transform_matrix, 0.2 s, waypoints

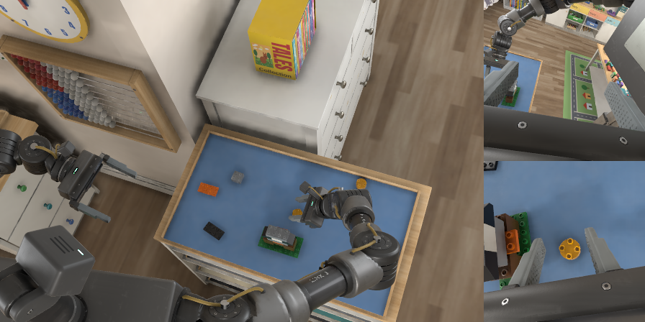R 510 -306 75, 13 65 -75, 98 -21 -1, 52. L 347 56 528, -27 -92 -29, -96 24 11, 110. Camera -5 -452 1615, 38 20 -90, 16 -98 -15
right matrix: 0.162 0.978 0.133 0.510 0.733 -0.209 0.647 -0.306 0.660 -0.007 -0.751 0.075; gripper: 0.052
left matrix: 0.035 -0.963 -0.267 0.347 -0.305 0.245 -0.920 0.056 0.952 0.113 -0.285 0.528; gripper: 0.110

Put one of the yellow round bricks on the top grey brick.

right matrix: 0.162 0.977 0.136 0.510 0.737 -0.212 0.642 -0.306 0.657 -0.004 -0.754 0.064
left matrix: 0.034 -0.963 -0.267 0.347 -0.304 0.245 -0.921 0.057 0.952 0.113 -0.285 0.528
